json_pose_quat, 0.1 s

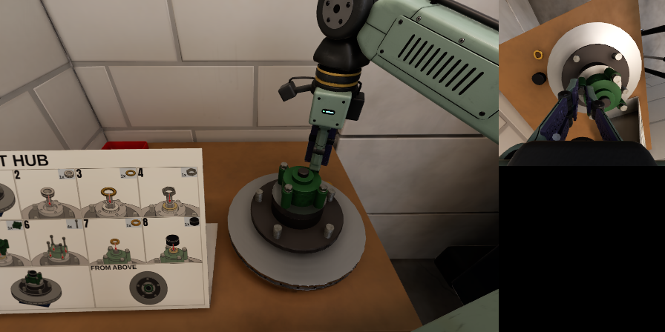R 601 -102 208, 0 0 -100, -96 28 0, 12. Base. Camera 241 5 489, 76 5 -64, 7 -100 0
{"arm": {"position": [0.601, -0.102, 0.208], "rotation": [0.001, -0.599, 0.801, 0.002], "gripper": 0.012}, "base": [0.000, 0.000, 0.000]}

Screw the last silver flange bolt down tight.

{"arm": {"position": [0.602, -0.102, 0.208], "rotation": [0.001, -0.470, 0.883, 0.002], "gripper": 0.007}}
